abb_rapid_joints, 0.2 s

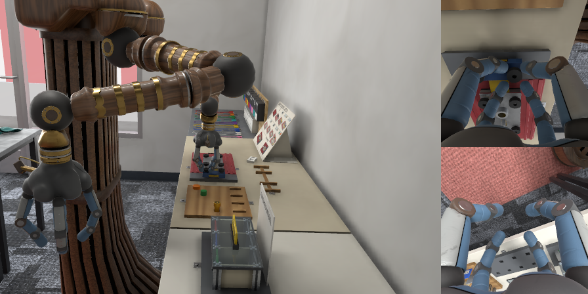R joints 37 87 103 122 100 81 0, 48 -721 198, 0 0 -100, 94 34 0, 60, tips 0 -40 179, 40 0 179, 0 40 179, -40 0 179. L joints 53 73 -126 138 -128 81 -42, 368 147 60, -1 0 -100, -72 -70 1, 38, tips 0 28 179, 29 0 179, 0 -29 179, -29 0 179. Torso joints 462. Base. Camera 349 -1459 644, 5 96 -29, 100 -3 5
T_ROB_R: MoveAbsJ [37.2,86.7,103.0,121.7,99.8,81.1,-0.1], vmax, fine, tool0;
T_ROB_R: g_MoveTo 59.8;
T_ROB_R: Set_thumb [0.0,-39.8,178.7];
T_ROB_R: Set_index [39.6,0.0,178.8];
T_ROB_R: Set_middle [0.0,39.6,178.7];
T_ROB_R: Set_ring [-39.7,0.0,178.8];
T_ROB_L: MoveAbsJ [52.5,72.7,-125.9,137.6,-128.2,80.8,-41.9], vmax, fine, tool0;
T_ROB_L: g_MoveTo 37.6;
T_ROB_L: Set_thumb [0.0,28.2,179.2];
T_ROB_L: Set_index [28.9,-0.3,178.9];
T_ROB_L: Set_middle [-0.4,-28.9,179.0];
T_ROB_L: Set_ring [-28.9,-0.2,179.0];
Set_torso [462.4];
Set_base [0.0,0.0,0.0];

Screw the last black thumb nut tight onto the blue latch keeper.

T_ROB_R: MoveAbsJ [37.1,86.6,103.1,121.7,100.0,81.0,-0.1], vmax, fine, tool0;
T_ROB_R: g_MoveTo 59.7;
T_ROB_R: Set_thumb [0.0,-39.4,179.0];
T_ROB_R: Set_index [39.6,0.0,179.4];
T_ROB_R: Set_middle [0.0,39.6,179.4];
T_ROB_R: Set_ring [-39.6,0.0,179.4];
T_ROB_L: MoveAbsJ [57.4,66.1,-124.2,137.7,-131.0,87.4,-20.5], vmax, fine, tool0;
T_ROB_L: Set_index [29.1,-0.3,178.9];
T_ROB_L: Set_middle [-0.4,-29.1,178.9];
T_ROB_L: Set_ring [-29.4,-0.3,179.0];
Set_torso [463.7];
Set_base [-0.1,0.0,0.0];
